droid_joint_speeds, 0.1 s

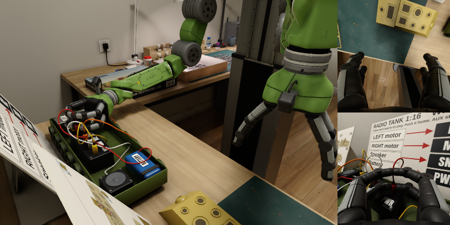R joints -1 1 6 72 117 -42 -8, 634 -44 104, 81 59 0, 59 -81 0, 0, tips 18 -6 130, 18 4 130, -18 10 129, -18 -11 129. L joints 33 -40 92 63 64 -152 139, 365 382 168, 0 0 -100, 31 -95 0, 126, tips 18 74 147, 18 -74 147, -18 -74 147, -18 74 147. Torso joints 766. Base. Camera 721 554 420, -49 -74 -46, -83 55 0

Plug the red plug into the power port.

[0.00, 0.01, 0.00, -0.01, 0.00, 0.00, 0.00, 1.00, 0.000, -0.126, 0.055, 0.000, 0.175, 0.090, 0.000, 0.145, 0.080, 0.000, -0.145, 0.080, 0.00, 0.01, 0.00, -0.01, 0.00, 0.00, 0.00, 0.00, 0.000, 0.000, 0.000, 0.000, 0.000, 0.000, 0.000, 0.000, 0.000, 0.000, 0.000, 0.000, 0.000, 0.000, 0.000, 0.00]
